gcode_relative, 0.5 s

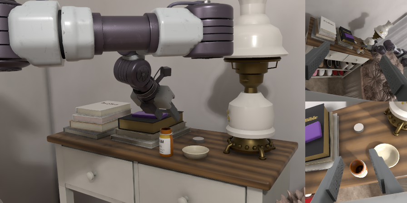R 421 -566 939, 53 -52 -67, -70 -71 0, 51. L 487 89 1217, 25 -94 -22, -85 -32 42, 104. Camera -472 -356 1145, 97 -18 -17, -18 -98 -3

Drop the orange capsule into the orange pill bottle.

T1 G91 G1 X-34.0 Y-22.7 Z34.3 A0.1 B0.0 C0.2 S104.0
T2 G91 G1 X-0.4 Y-0.1 Z0.2
